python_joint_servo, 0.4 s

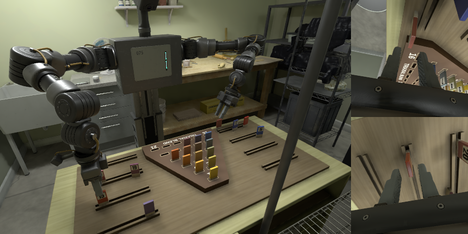R joints 102 38 -121 80 -68 13 44, 585 -377 100, 0 0 -100, -100 4 0, 30. L joints 98 65 -114 130 -50 5 61, 379 268 108, -1 -46 -89, 100 -3 0, 29. Torso joints 853. Base. Camera 1085 -324 571, -80 37 -46, 44 90 -4
right.servo_j([1.772, 0.661, -2.111, 1.399, -1.188, 0.226, 0.775])
right.gripper.move(0.030)
left.servo_j([1.703, 1.127, -1.986, 2.272, -0.880, 0.085, 1.067])
left.gripper.move(0.029)
torso.move(0.853)
base.move(0.000, 0.000, 0.000)

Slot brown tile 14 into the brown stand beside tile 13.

right.servo_j([1.771, 0.661, -2.112, 1.397, -1.188, 0.227, 0.774])
left.servo_j([1.690, 1.124, -1.988, 2.262, -0.872, 0.084, 1.061])
